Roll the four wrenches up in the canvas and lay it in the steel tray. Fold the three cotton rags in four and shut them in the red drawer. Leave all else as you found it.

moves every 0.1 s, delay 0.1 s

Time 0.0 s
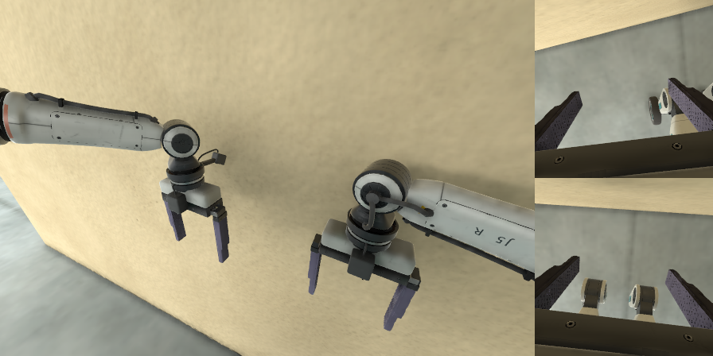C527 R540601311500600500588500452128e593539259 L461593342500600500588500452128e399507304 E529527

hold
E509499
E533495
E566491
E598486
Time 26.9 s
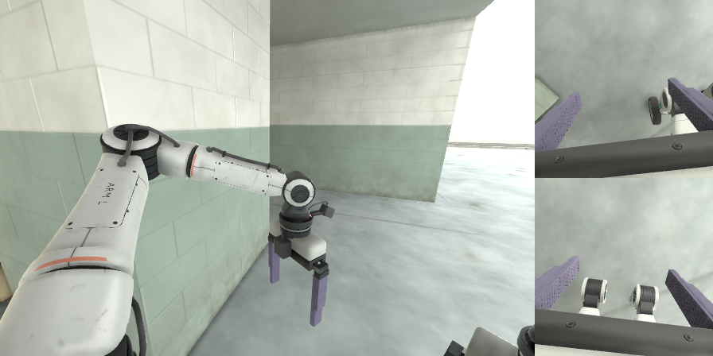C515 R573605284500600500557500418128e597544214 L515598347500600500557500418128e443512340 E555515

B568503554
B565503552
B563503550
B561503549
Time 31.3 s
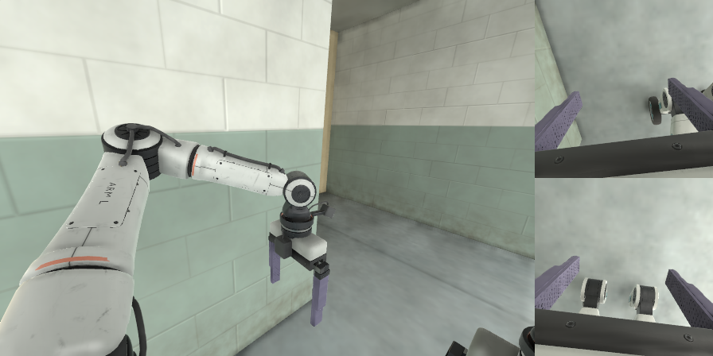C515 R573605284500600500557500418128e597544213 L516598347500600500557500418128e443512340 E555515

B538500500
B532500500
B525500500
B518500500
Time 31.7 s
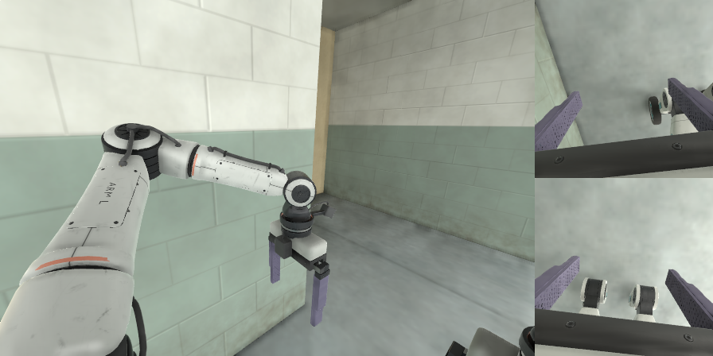C515 R573605284500600500557500418128e597544213 L516598347500600500557500418128e443512340 E555515

B510500500
hold
hold
hold
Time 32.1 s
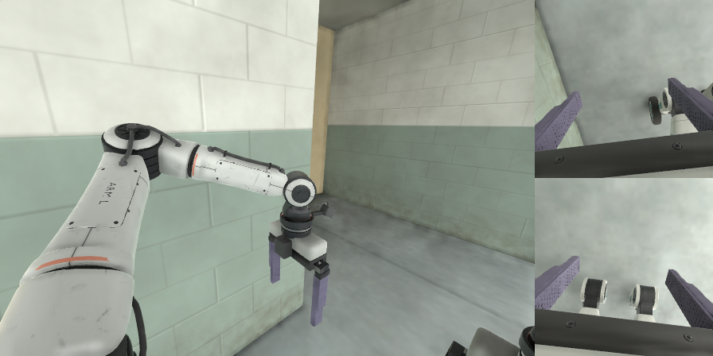C515 R573605284500600500557500418128e597544214 L516598347500600500557500418128e444512340 E555515

hold
hold
B501500500
B504500500
B509500500
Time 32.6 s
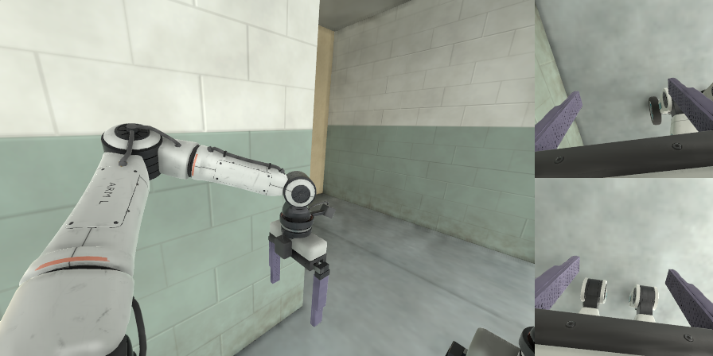C515 R573605284500600500557500418128e598544214 L516598347500600500557500418128e444512340 E555515

B514500500
B518500500
B521500500
B525500500
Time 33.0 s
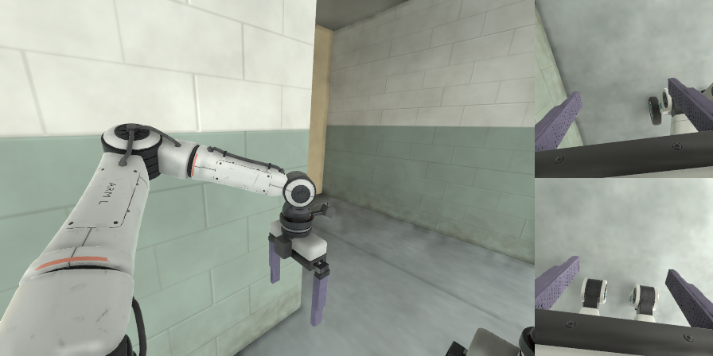C515 R573605284500600500557500418128e597544214 L516598347500600500557500418128e443512340 E555515

B529500500
B533500500
B536500500
B540500500
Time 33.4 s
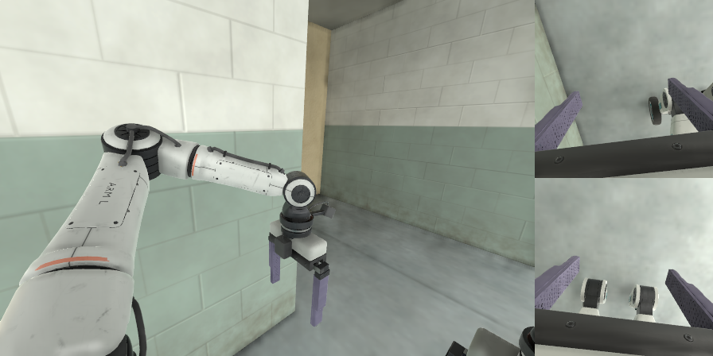C515 R573605284500600500557500418128e597544214 L516598347500600500557500418128e443512340 E555515

B544500500
B547500500
B550500500
B553500500
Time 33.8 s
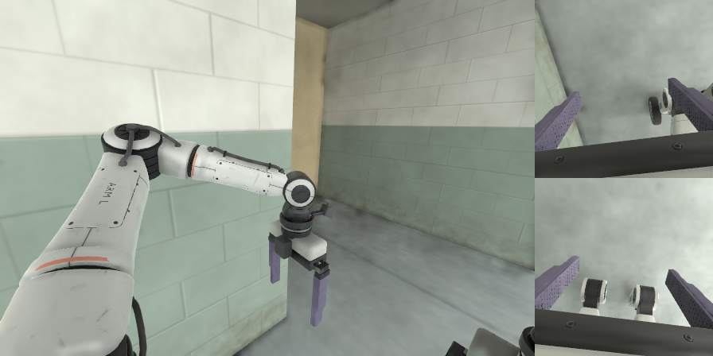C515 R573605284500600500557500418128e598544214 L516598347500600500557500418128e443512340 E555515

B556500500
B559500500
B561500500
B563500500
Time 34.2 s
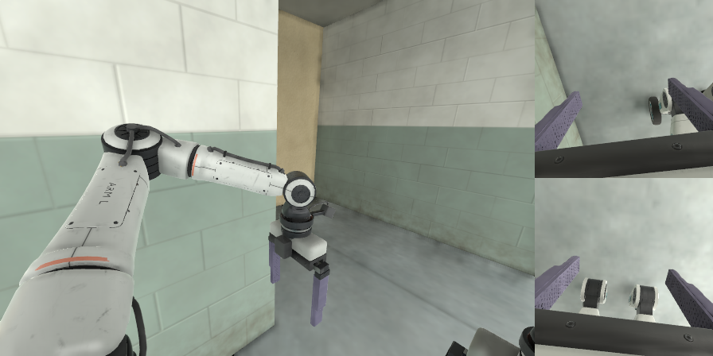C515 R573605284500600500557500418128e597544214 L516598347500600500557500418128e443512340 E555515

B565500500
B568500500
B570500500
B571500500
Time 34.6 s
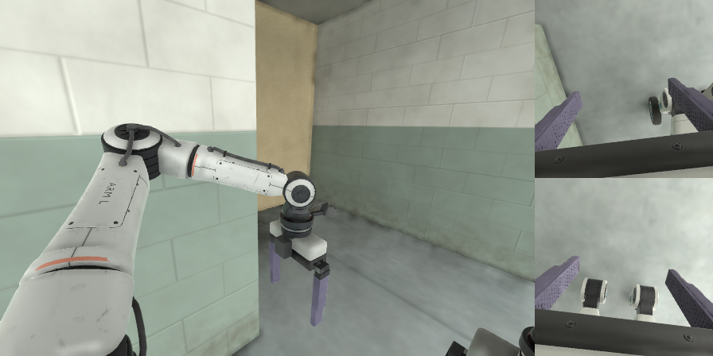C515 R573605284500600500557500418128e597544214 L516598347500600500557500418128e443512340 E555515

B572500499
B573500499
B574500500
B574500500
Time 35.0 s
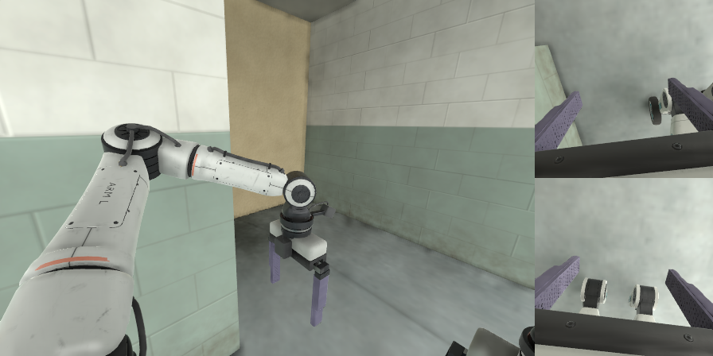C515 R573605284500600500557500418128e597544214 L516598347500600500557500418128e443512340 E555515

B575500500
B575500500
B575500500
B574500500
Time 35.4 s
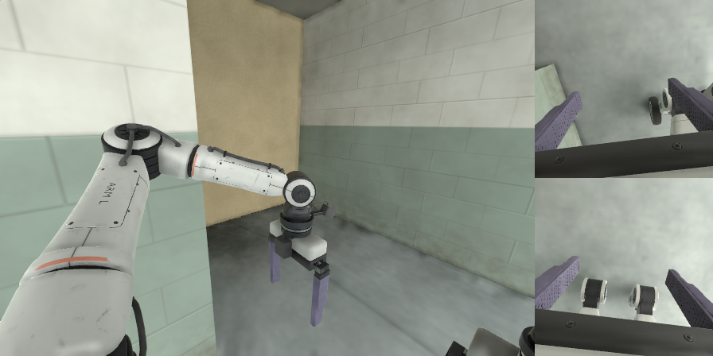C515 R573605284500600500557500418128e597544214 L516598347500600500557500418128e443512340 E555515

B574500500
B574500500
B573500500
B571500500
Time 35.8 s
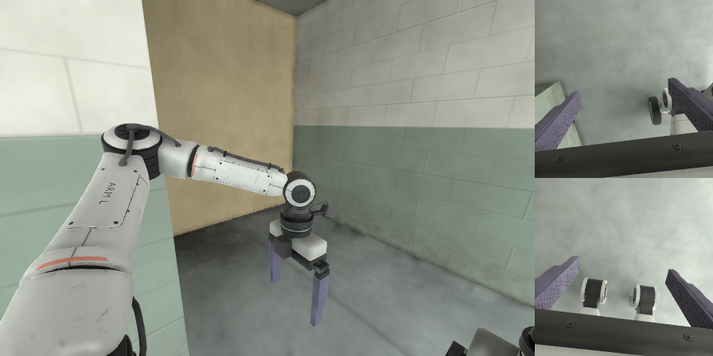C515 R573605284500600500557500418128e597544213 L516598347500600500557500418128e443512340 E555515

B569500500
B568500500
B566500500
B564500500
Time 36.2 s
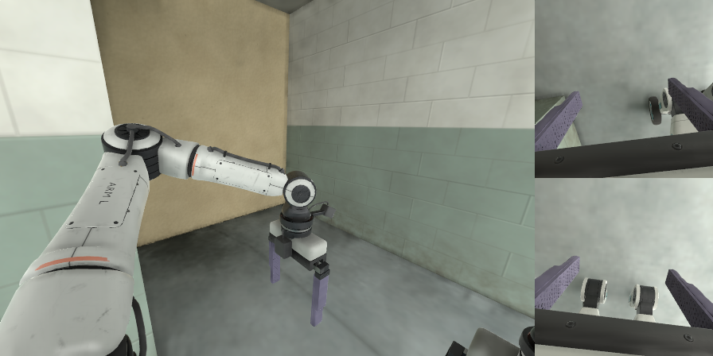C515 R573605284500600500557500418128e594544211 L516598347500600500557500418128e440512338 E555515

B562500500
B559500500
B556500500
B554500500
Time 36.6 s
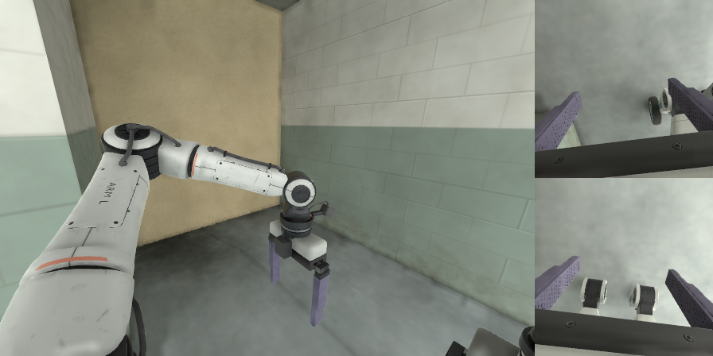C515 R573605284500600500557500418128e597544214 L516598347500600500557500418128e443512340 E555515

B551500500
B548500500
B544500500
B541500500
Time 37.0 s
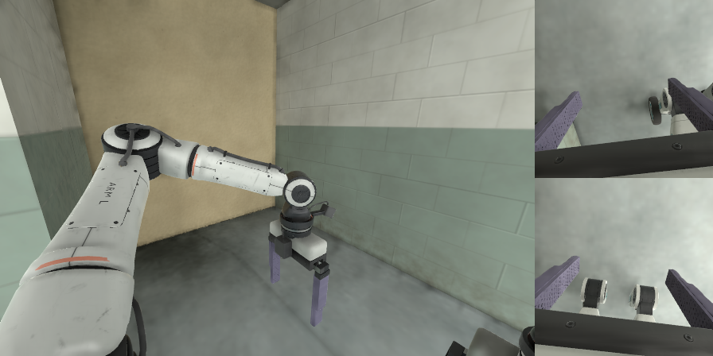C515 R573605284500600500557500418128e597544213 L516598347500600500557500418128e443512340 E555515

B538500500
B534500500
B530500500
B526500500
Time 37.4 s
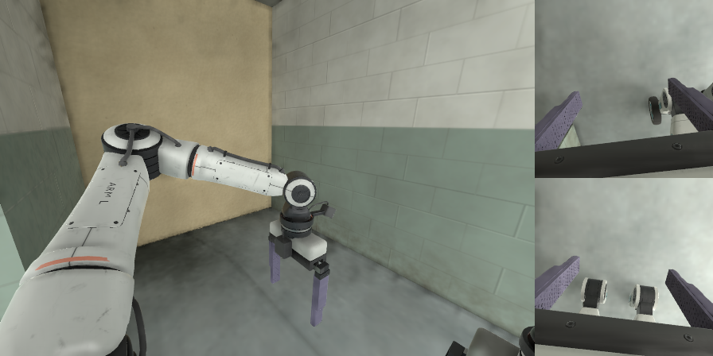C515 R573605284500600500557500418128e597544213 L516598347500600500557500418128e443512340 E555515

B522500500
B518500500
B514500500
B510500500
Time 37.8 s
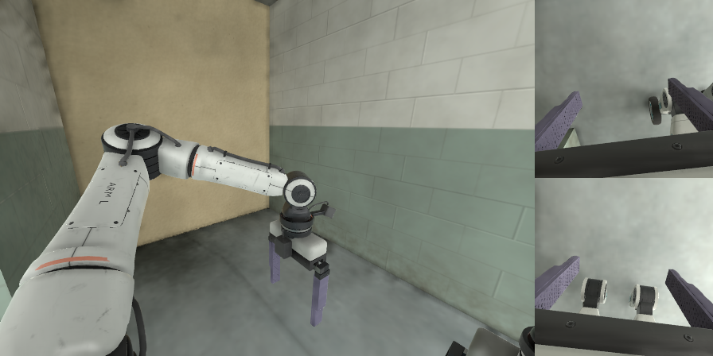C515 R573605284500600500557500418128e597544213 L516598347500600500557500418128e443512340 E555515

B506500500
hold
B504500502
B510500507
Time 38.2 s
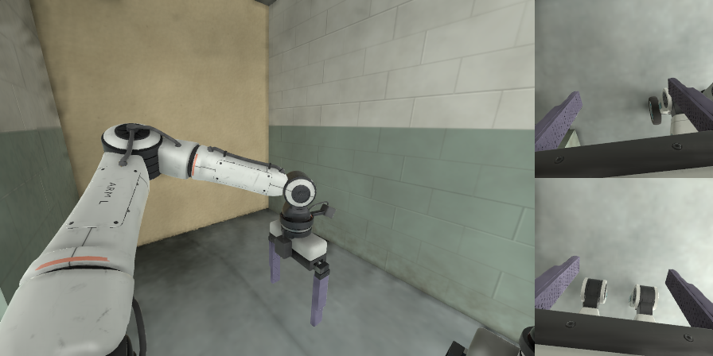C515 R573605284500600500557500418128e598544214 L516598347500600500557500418128e444512340 E555515

B517500512
B524500517
B530500521
B536501525
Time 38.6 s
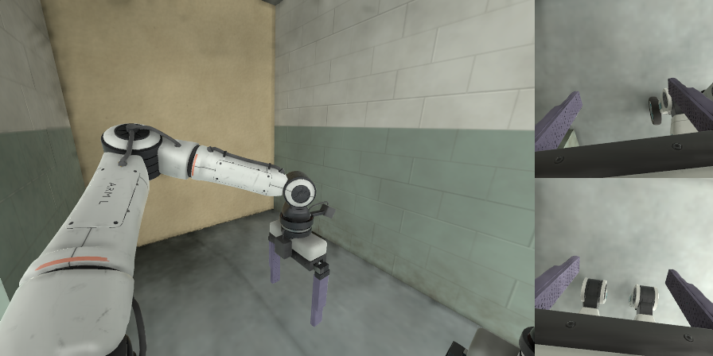C515 R573605284500600500557500418128e598544214 L516598347500600500557500418128e443512340 E555515

B541501529
B546501533
L499500500 B551502536
R500500501 B556502539
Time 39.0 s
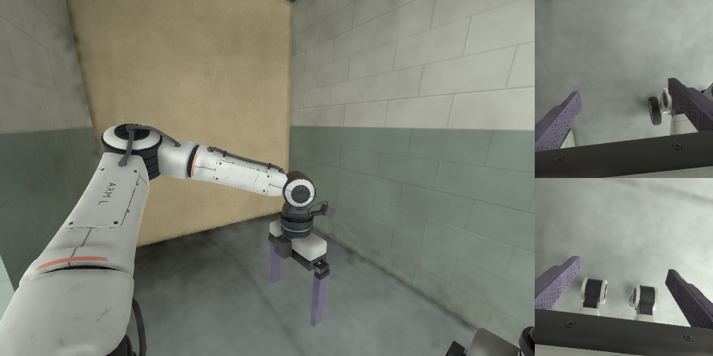C515 R573605284500600500557500418128e595544211 L516598347500600500557500418128e443512339 E555515

B560502542
B563503545
B566503547
B568503548
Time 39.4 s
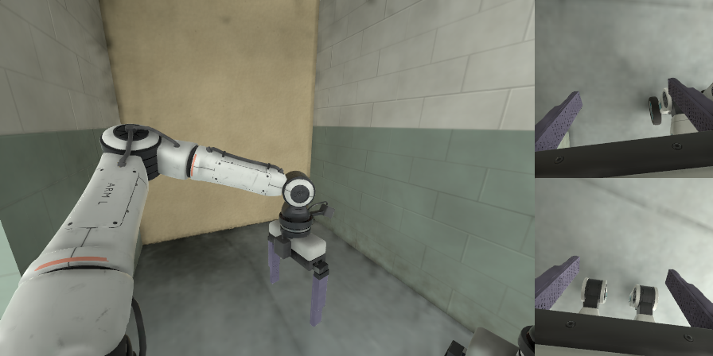C515 R573605284500600500557500418128e594544210 L515598347500600500557500418128e442512339 E555515

B570503549
B571504551
B572504551
R499500500 B572503551
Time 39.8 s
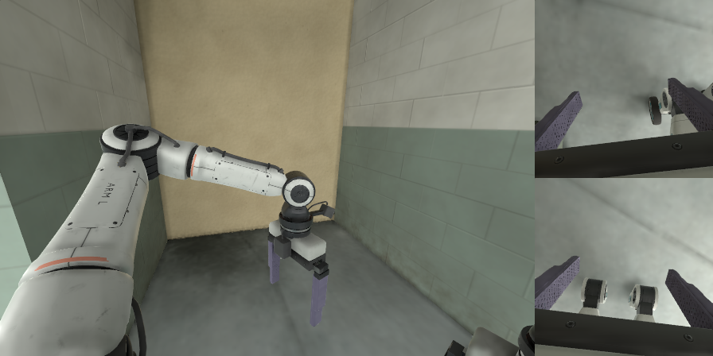C515 R573605284500600500557500418128e594544209 L515598347500600500557500418128e442512338 E555515

B572503551
B570503550
B569503549
B566503547
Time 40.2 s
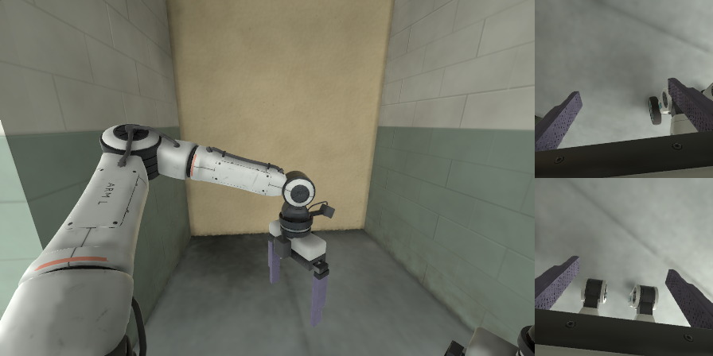C515 R573605284500600500557500418128e597544214 L515598347500600500557500418128e443512340 E555515

B564503545
B560503542
B556502540
R500500500 B552502537
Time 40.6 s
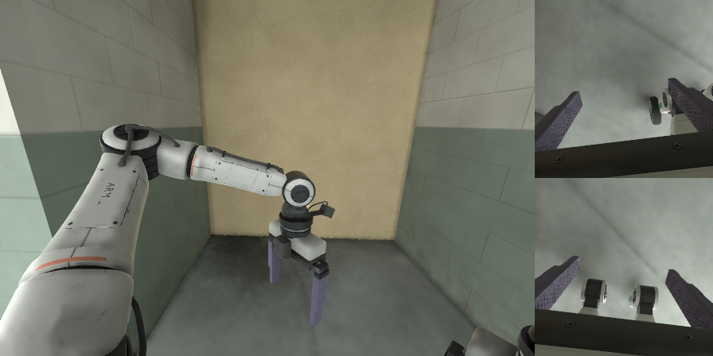C515 R573605284500600500557500418128e597544214 L515598347500600500557500418128e443512340 E555515

L500500500 B548501534
B543501530
B537501526
B531501522
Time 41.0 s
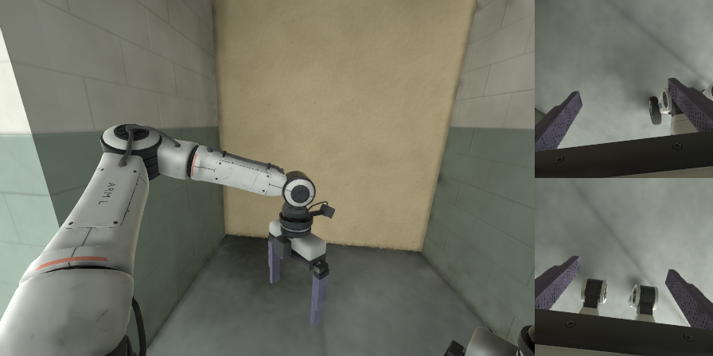C515 R573605284500600500557500418128e597544214 L515598347500600500557500418128e443512340 E555515

B524500518
R500500499 B518500513
L500499499 B512500508
B506500504
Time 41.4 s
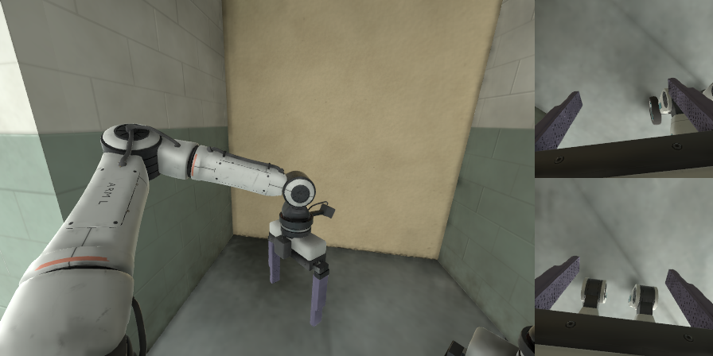C515 R573605284500600500557500418128e597544213 L516598347500600500557500418128e443512340 E555515

L500500500
hold
hold
hold
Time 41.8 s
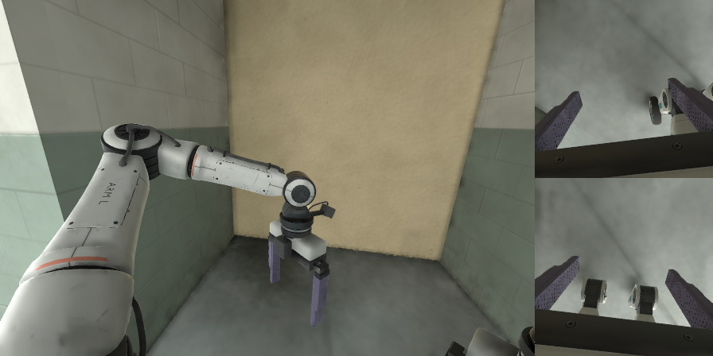C515 R573605284500600500557500418128e597544214 L516598347500600500557500418128e443512340 E555515

E495500
E476500
E447500
E421500
E412500
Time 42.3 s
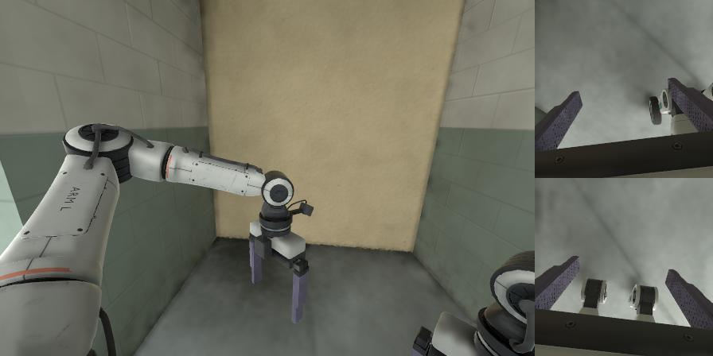C515 R561605296500600500571500430128e598544231 L494598348500600500571500429128e424512328 E545515

E426500
hold
hold
hold
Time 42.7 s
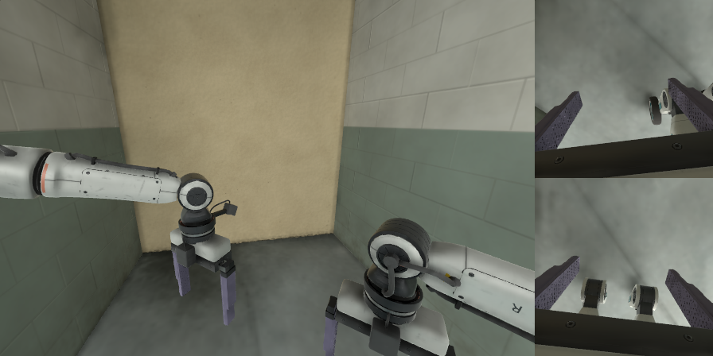C515 R542605309500600500586500450128e594544255 L464598342500600500586500449128e401512306 E530515

hold
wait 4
B500500496
B500500491
B500500486
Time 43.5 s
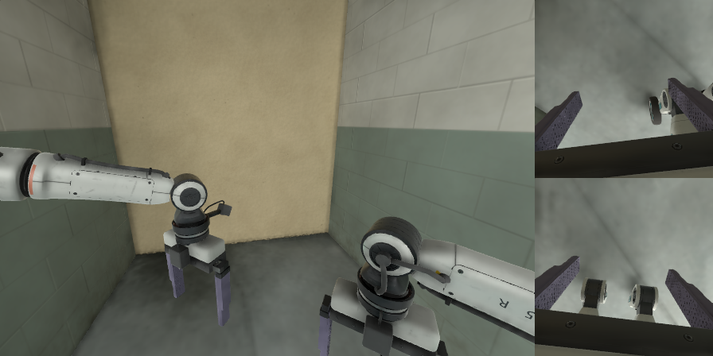C515 R542605309500600500587500450128e594544256 L463598342500600500587500450128e401512305 E530515

B500500482
B500500477
L501500500 B500500471
B500500466
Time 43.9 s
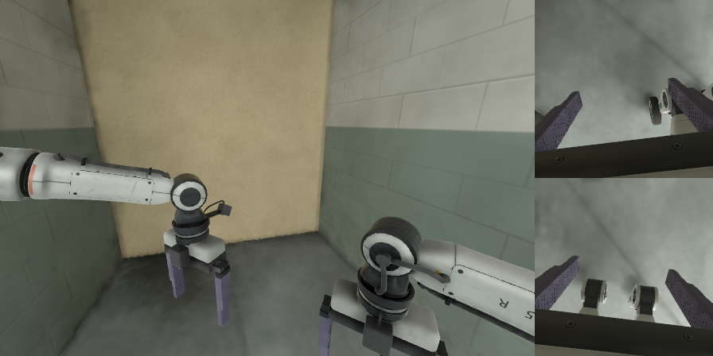C515 R542605309500600500587500450128e594544255 L463598342500600500586500450128e402512306 E530515

R501500500 B500500462
B500500458
B500500454
R500500499 B500500450
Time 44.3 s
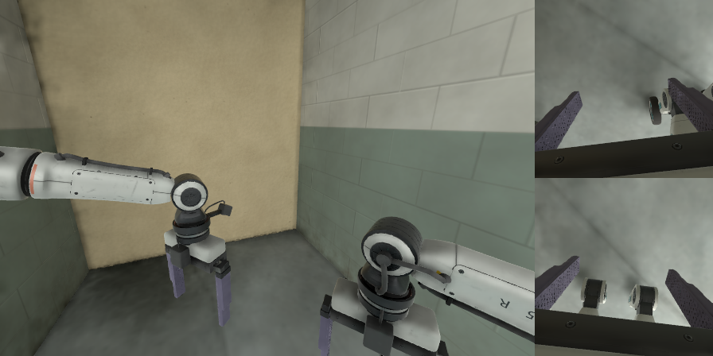C515 R542605310500600500587500450128e595544254 L464598342500600500587500450128e403511307 E530515

B500500446
L501500500 B500500441
B500500438
B500500435
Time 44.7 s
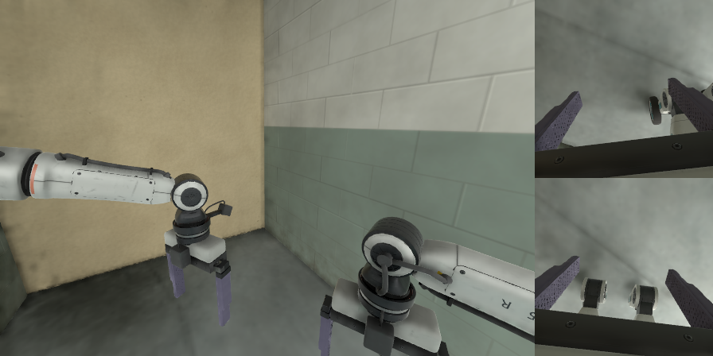C515 R542605309500600500587500450128e595544253 L464598342500600500586500450128e404511307 E530515

R500500500 B500500431
B500500428
R501500500 B500500426
B500500424
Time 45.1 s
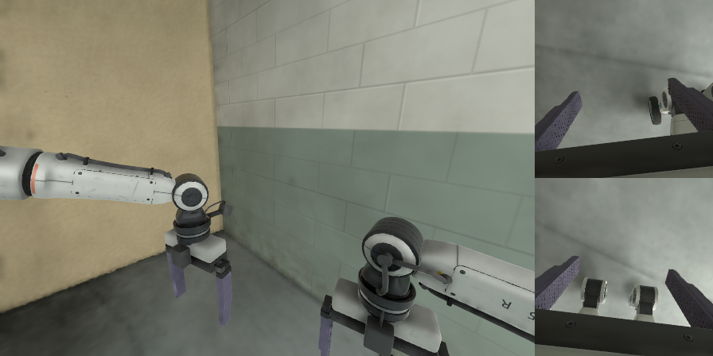C515 R542605309500600500587500450128e595544253 L464598342500600500587500450128e404511308 E530515

B500500421
B500500419
B500500418
B500500417
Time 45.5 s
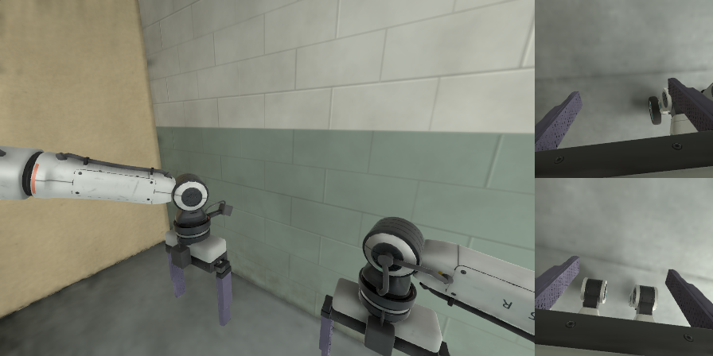C515 R542605309500600500587500450128e596544252 L464598342500600500586500450128e404511308 E530515

B500500416
B500500415
B500500414
B500500414
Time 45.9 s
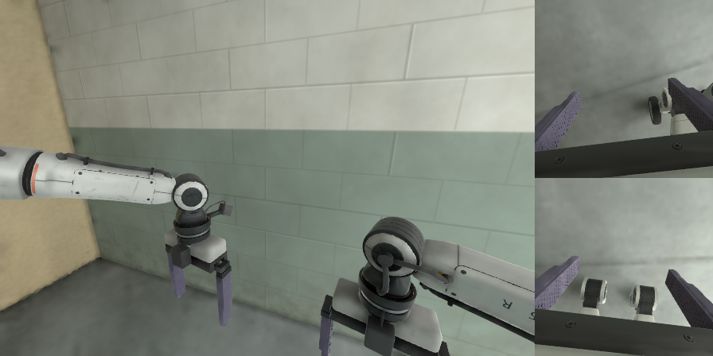C515 R542605309500600500587500450128e596544252 L464598342500600500586500450128e405511308 E530515

B500500414
B500500415
B500500416
B500500417
